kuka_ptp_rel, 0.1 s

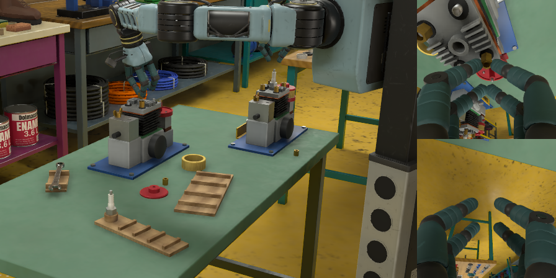R joints 96 43 -96 92 77 -92 17, 547 -247 220, 16 -25 -95, 84 54 0, 19, tips 19 -18 131, 19 17 131, -19 17 131, -19 -17 131. L joints 90 50 -95 70 -72 82 10, 555 290 187, -4 -29 -96, 99 -14 0, 8, tips 19 12 130, 19 -12 131, -19 -6 128, -19 7 128. Torso joints 717. Base. Camera -837 1414 648, 67 -67 -32, -69 -72 3

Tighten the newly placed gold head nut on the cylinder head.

R: PTP_REL {A1 0.01, A2 0.04, A3 0.00, A4 0.06, A5 0.00, A6 -0.01, A7 0.02}
R: GRIP(18.4)
L: PTP_REL {A1 -0.04, A2 -2.41, A3 -0.03, A4 -2.81, A5 -1.23, A6 3.57, A7 -12.56}
L: GRIP(0.0)
